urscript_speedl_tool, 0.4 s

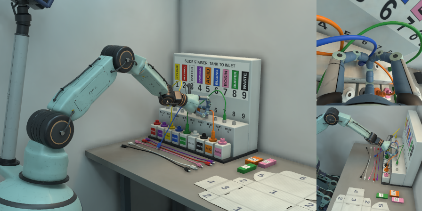R 239 413 1856, 82 36 44, 49 -4 -87, 0, tips 0 -11 131, 6 4 132, -4 4 131. Base. Camera 610, 0 21 98, 100 0 0

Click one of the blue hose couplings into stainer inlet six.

speedl(in_tool([-0.013, -0.001, 0.005, -0.01, -0.04, 0.00]), a=5)
rq_move(229)
set_thumb([0.000, 0.000, 0.000])
set_index([0.000, 0.000, 0.000])
set_middle([0.000, 0.000, 0.000])
set_base([0.000, 0.000, 0.000])
